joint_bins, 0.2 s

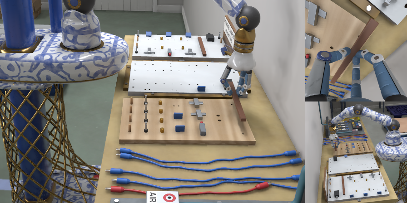R joints 11 57 -19 69 20 57 -33, 604 -211 79, 0 1 -100, 100 1 0, 7, tips 0 -23 146, 5 3 145, -5 3 146. Torso joints 587. Base. Camera 302 -1434 681, 1 88 -47, 100 0 2

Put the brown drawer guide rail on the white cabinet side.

111 115 128 151 127 118 140 28 128 128 128 128 128 128 128 128 128 128 128 128 128
